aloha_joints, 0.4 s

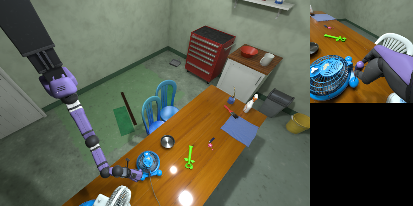R joints 10 42 47 -62 -48 40, 631 106 982, -19 39 -90, 93 36 -3, 1, tips 16 31 121, 16 63 122, 7 32 70, -8 28 64, -17 31 56. Torso joints 409. Base. Camera 967 -40 2238, -48 44 -76, 68 73 0
[0.171, 0.740, 0.826, -1.078, -0.832, 0.690, 0.02, 0.016, 0.031, 0.121, 0.016, 0.063, 0.122, 0.007, 0.032, 0.070, -0.008, 0.028, 0.064, -0.017, 0.031, 0.056, 0.409, 0.000, 0.000, 0.000]

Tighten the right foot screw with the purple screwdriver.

[0.194, 0.781, 0.688, -1.049, -0.770, 0.615, 0.00, 0.021, 0.068, 0.101, 0.024, 0.023, 0.103, 0.007, 0.032, 0.070, -0.008, 0.029, 0.063, -0.016, 0.031, 0.057, 0.409, 0.000, 0.000, 0.000]
